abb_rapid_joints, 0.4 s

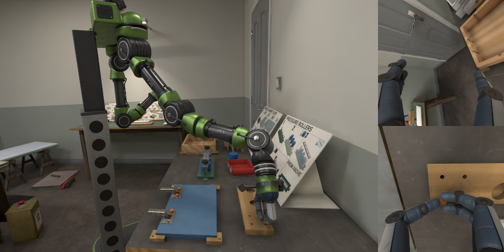R joints 67 38 45 -36 -61 -116, 279 -831 29, 0 0 -100, 49 87 0, 0, tips 0 -10 129, 12 8 130, -12 8 130. L joints 1 -8 137 11 -108 15, 512 204 245, 86 1 -51, -49 -27 -83, 126, tips 0 75 145, 12 -74 147, -12 -74 147. Torso joints 686. Base. Camera -157 -1220 443, 44 88 -20, 89 -46 -5
T_ROB_R: MoveAbsJ [66.9,37.7,45.1,-35.7,-61.0,-115.6], vmax, fine, tool0;
T_ROB_R: g_MoveTo 0.3;
T_ROB_R: Set_thumb [0.0,-9.5,128.9];
T_ROB_R: Set_index [11.5,7.8,130.4];
T_ROB_R: Set_middle [-11.5,8.0,130.2];
T_ROB_L: MoveAbsJ [0.6,-8.4,137.4,10.6,-108.1,15.5], vmax, fine, tool0;
T_ROB_L: g_MoveTo 126.1;
T_ROB_L: Set_thumb [0.0,75.2,145.4];
T_ROB_L: Set_index [11.5,-74.1,146.5];
T_ROB_L: Set_middle [-11.5,-74.1,146.5];
Set_torso [686.4];
Set_base [0.0,0.0,0.0];

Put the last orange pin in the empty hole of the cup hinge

T_ROB_R: MoveAbsJ [69.2,29.4,64.9,-35.1,-74.2,-117.4], vmax, fine, tool0;
T_ROB_R: g_MoveTo 0.0;
T_ROB_R: Set_thumb [0.0,-7.1,127.6];
T_ROB_R: Set_index [11.5,5.9,129.4];
T_ROB_R: Set_middle [-11.5,6.2,129.6];
T_ROB_L: MoveAbsJ [0.6,-8.5,137.4,10.6,-108.1,15.5], vmax, fine, tool0;
Set_base [-0.1,0.0,0.0];
